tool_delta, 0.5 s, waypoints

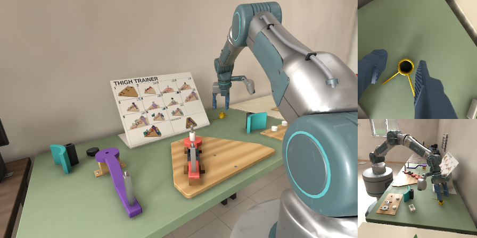R 242 258 1006, 12 93 36, 95 0 -33, 51. Base. Camera 321, -2 29 96, 100 7 0

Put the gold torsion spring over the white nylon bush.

R483499538499500503492 B500500500
